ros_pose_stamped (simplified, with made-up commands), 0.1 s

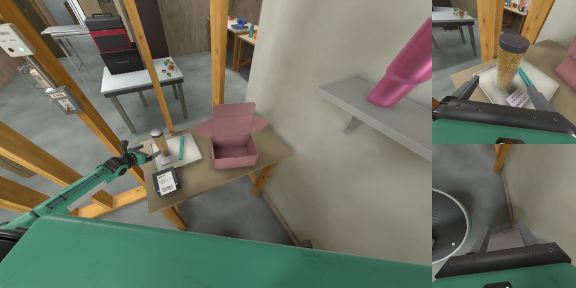R 202 -381 794, 37 -20 -91, 45 -82 36, 62. L 586 443 944, 86 -22 -46, -25 -97 -1, 110. Base. Head 7 50. Camera 128 10 1590, 64 8 -76, 12 -99 0
right_pose: {position: {x: 0.2016, y: -0.3810, z: 0.7942}, orientation: {x: 0.940, y: 0.264, z: 0.155, w: 0.148}}
right_gripper: {position: 0.0619}
left_pose: {position: {x: 0.5862, y: 0.4429, z: 0.9437}, orientation: {x: 0.847, y: -0.108, z: 0.517, w: 0.063}}
left_gripper: {position: 0.1100}
base: {forward: 0.0000, left: 0.0000, turn_left: 0.000}
head: {pan: 0.118, tilt: 0.868}

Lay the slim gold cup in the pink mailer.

right_pose: {position: {x: 0.2015, y: -0.3810, z: 0.7943}, orientation: {x: 0.940, y: 0.264, z: 0.156, w: 0.148}}
left_pose: {position: {x: 0.6083, y: 0.4372, z: 0.9392}, orientation: {x: 0.847, y: -0.108, z: 0.517, w: 0.063}}
base: {forward: 0.0000, left: -0.0001, turn_left: -0.001}
